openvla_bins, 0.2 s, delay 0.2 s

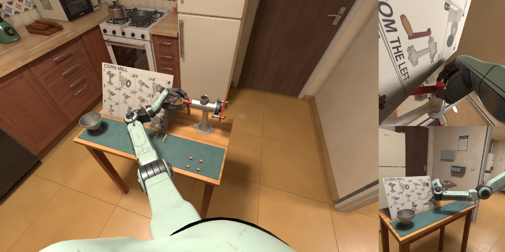R -27 -125 868, 96 10 27, 13 -99 -10, 18, tips 19 36 148, 31 74 150, 7 73 150, -13 51 67. Base. Head 31 49. Camera 739, 0 -66 -75

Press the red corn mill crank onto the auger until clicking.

131 128 128 128 128 128 8 128 128 128 128 128 128 128 128 128 128 128 128 128 128 128 128 128
